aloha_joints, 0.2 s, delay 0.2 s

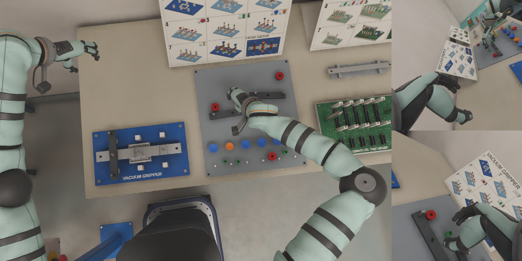R joints 76 74 -91 101 72 -39 57, 539 -289 85, -1 1 -100, 97 26 0, 38, tips 13 14 104, 20 65 106, 5 65 105. L joints 91 31 -43 35 118 -95 -12, 662 122 296, 0 0 -100, -49 87 0, 50, tips 13 -8 105, 20 -71 106, 5 -71 106. Torso joints 299. Base. Camera 308 -125 1042, 17 -2 -99, -15 -99 0
[1.590, 0.545, -0.750, 0.619, 2.064, -1.652, -0.209, 0.62, 0.013, -0.008, 0.105, 0.020, -0.071, 0.106, 0.005, -0.071, 0.106, 1.330, 1.299, -1.592, 1.757, 1.250, -0.680, 0.993, 0.47, 0.013, 0.014, 0.104, 0.020, 0.065, 0.106, 0.005, 0.065, 0.105, 0.299, 0.000, 0.000, 0.000]

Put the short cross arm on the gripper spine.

[1.590, 0.544, -0.750, 0.618, 2.064, -1.652, -0.210, 0.62, 0.013, -0.008, 0.105, 0.020, -0.071, 0.105, 0.005, -0.071, 0.106, 1.271, 1.346, -1.576, 1.581, 1.271, -0.672, 1.063, 0.48, 0.013, 0.014, 0.104, 0.020, 0.065, 0.106, 0.005, 0.065, 0.105, 0.299, 0.000, 0.000, 0.000]
